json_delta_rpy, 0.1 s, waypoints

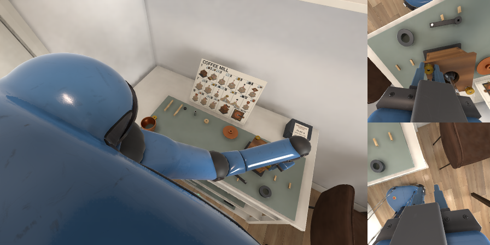R 366 -404 173, 26 2 -97, 9 -100 0, 28. L 535 -99 136, 0 1 -100, 35 94 1, 24. Base. Camera 81 47 882, 40 37 -84, 67 -74 0

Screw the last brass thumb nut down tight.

{"right": {"position": {"x": 0.2, "y": 0.2, "z": -0.1}, "rotation": {"roll": -0.1, "pitch": -0.2, "yaw": 0.1}}, "left": {"position": {"x": 0.8, "y": 0.2, "z": 0.4}, "rotation": {"roll": 0.0, "pitch": 0.0, "yaw": 0.7}, "grip": 0.30}, "base": {"forward": 0.1, "left": 0.3, "turn_left": 0.0}}
